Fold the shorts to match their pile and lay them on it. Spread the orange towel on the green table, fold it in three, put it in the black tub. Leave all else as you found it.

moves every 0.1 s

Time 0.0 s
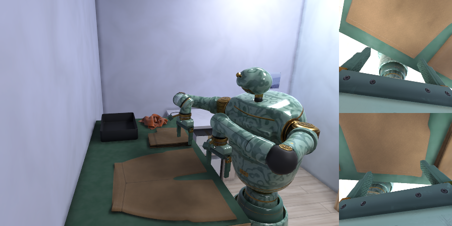C517 R519639561500600500454501589110e518597633 L550638482500600500453500588110e586591419

hold
B501500500
B504500500
R500500500 L500500500 B508500500
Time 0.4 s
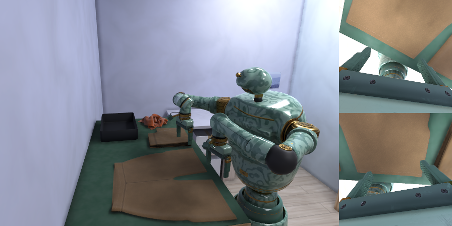C517 R518639561500600499454501589110e518597633 L549638481500600500453500588110e585591419

B512501500
B516501500
B519501500
B520501500
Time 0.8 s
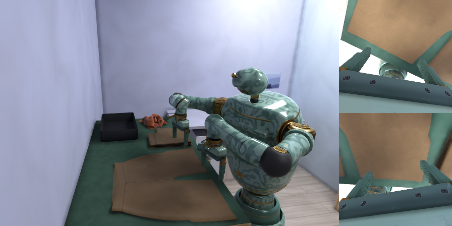C517 R512639557500600500454501589110e512597629 L543639477500600500453500588110e580591416

B522501500
R501499500 L501499500 B523501500
B523501500
B522501500
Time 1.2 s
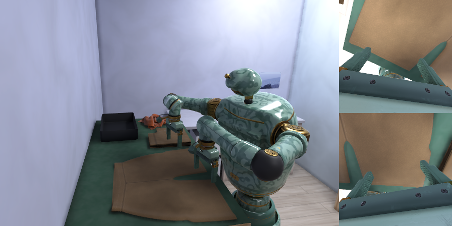C517 R503639552500600500454501589110e503597624 L534639472500600500453500588110e571591411

B521501500
B519501500
B516501500
B512501500
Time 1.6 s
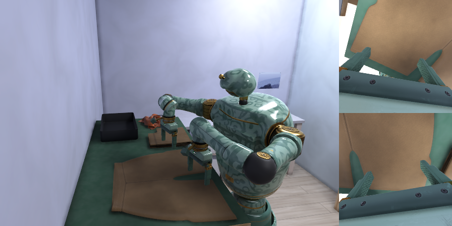C517 R496639548500600500454501589110e496597620 L527639468500600500453500588110e564591406

B509501500
B505500500
hold
hold
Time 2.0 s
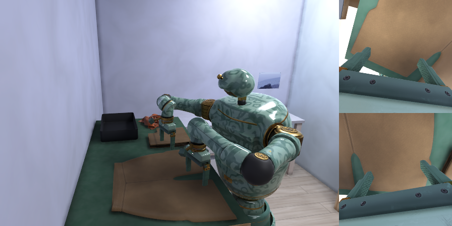C517 R495639547500600500454501589110e494597619 L525638467500600500453500588110e562591405

hold
hold
hold
hold
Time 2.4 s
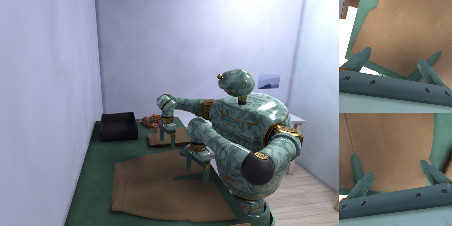C517 R495639547500600500454501589110e494597619 L526638467500600500453500588110e562591405

R499500496 L502500499
R496500491500501501495 L503500498500501500495
R492501483499502502500 L505501496500502499500
R488502476499502503492 L507502494500502499496
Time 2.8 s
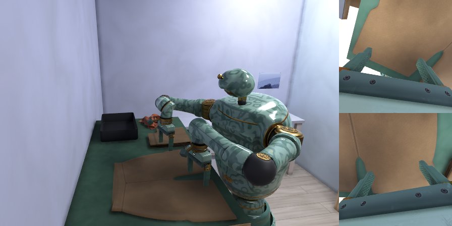C517 R492639542498600499455500590100e491597615 L527639466500600500455500589100e563591404

R485503470499503503500 L508503492501503499500
R483503466499503504495 L509504491501504498495
R483503465498503504500 L510504491500504498500
R483503465498503504496 L510503492500503499496
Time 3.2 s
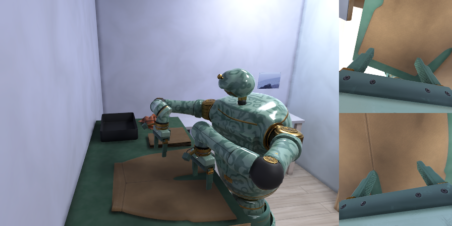C517 R485641527493600498460499592091e484599601 L531641462503600501459500591091e567591401

R482503466498503504500 L510503491500503499500
R482502465498504504495 L511503491501503498495
R482502465498504504500 L510503491501503498500
R482503465498503504496 L510503491500504498496
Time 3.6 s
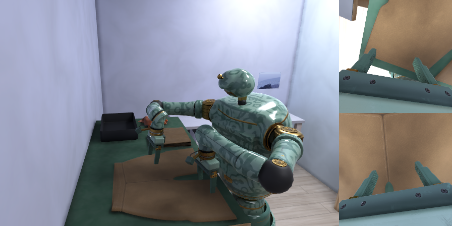C517 R477643511488599497465499594082e480599587 L535642458505600502464500593082e572592398

R482503465498503505500 L510503492500504499500
R483503465498503505495 L510503492500503499495
R483503464499503504500 L510503491500503498500
R482502464498503504496 L510503491501504498496
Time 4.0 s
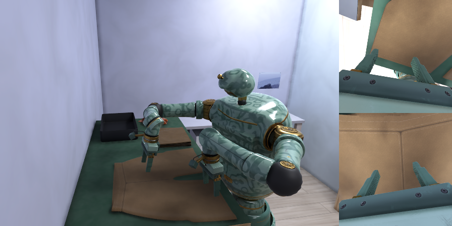C517 R469644496482598496470498595073e478599572 L540644454507600502469501595073e577592395

R482502465498503504500 L510503491501504499500
R482503466498503504495e503495468 L510503492500503499495
R482503465498504505500e504494467 L510503492500503498500
R482503465498504505495e506495466 L510504491500504498495
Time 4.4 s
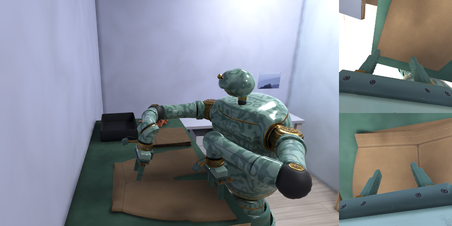C517 R461646480476597495475499597063e479597557 L544646451510600502474500597063e582592392

R482503465498503504500 L510504491501504498500
R482502465498503504496 L510502492501503499496
R482503465498503504500 L510503492500503499500
R482502465498503504496 L509503491500503498496
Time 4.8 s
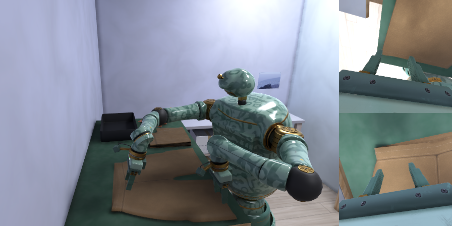C517 R453647465471595495480499598055e484597541 L548647447512599502480500598055e587593390

R484502469499503504500e519496463 L509503492500503498500
R487502473499502504500e520495466 L508502493500503499500
R490500481498501503500 L506501496
R494500489 L503500498500501500500
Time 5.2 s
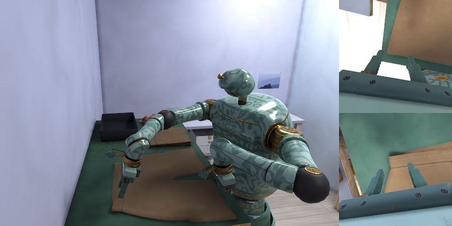C517 R448648455467594495483500599056e493596526 L551648444513599502483500599056e591593389

R497500495499501501500 L501500499
hold
R500499500
hold
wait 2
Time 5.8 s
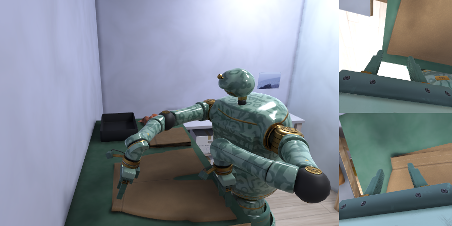C517 R448648454466594494484500599056e494596524 L551648444513599502483500599056e592593389

hold
R501499501
hold
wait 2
R500501501 L501501501
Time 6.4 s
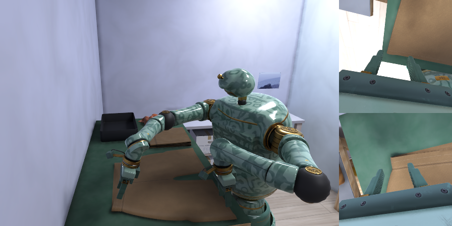C517 R448648454466594494484500599056e494596525 L551648444513599502483500599056e592593389

R500503501500500500497 L500504502500500500497
R499508502500500500497 L500509502
R498512504 L500513502
R497515505 L500516503
